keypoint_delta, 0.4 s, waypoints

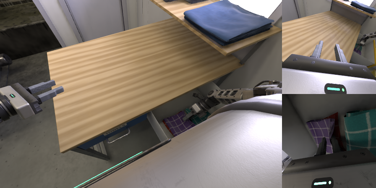R 276 696 267, -57 77 -29, 72 64 27, 18. L -302 337 247, 53 35 77, 82 0 -57, 39. Base. Head -26 57. Camera 1342, 0 84 54, 100 0 0

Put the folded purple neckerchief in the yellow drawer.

R501497501501501500501500501 B500500500
